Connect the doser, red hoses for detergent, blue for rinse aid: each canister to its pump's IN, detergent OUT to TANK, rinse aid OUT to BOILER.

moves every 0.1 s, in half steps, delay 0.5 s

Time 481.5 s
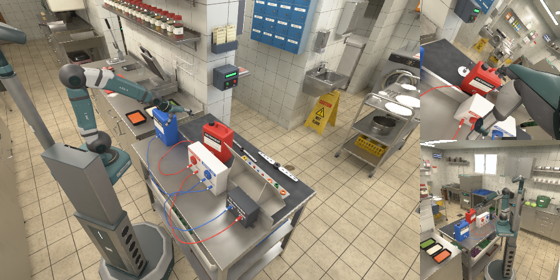C539 R458688526506600504586492551096t515467610i521626611m504626612e367593466

hold
hold
hold
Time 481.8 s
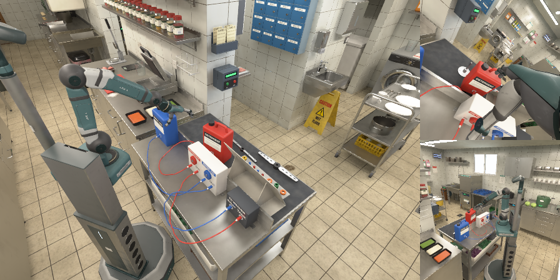C539 R458688526506600504586492551096t515467610i521626611m504626612e367593466

done
